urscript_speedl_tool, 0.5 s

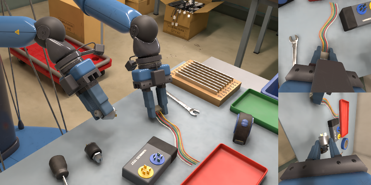R -53 496 611, 60 69 -41, 55 -73 -42, 31. L 90 552 693, 23 87 -44, -88 0 -47, 27. Camera 1353, 4 58 81, 100 -7 0

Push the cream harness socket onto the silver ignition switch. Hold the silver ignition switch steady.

speedl(in_tool([0.007, -0.005, -0.036, -0.54, -0.26, -0.33]), a=5) # right
rq_move(255) # right
speedl(in_tool([0.035, 0.020, -0.063, 0.17, -0.15, -0.28]), a=5) # left
rq_move(255) # left
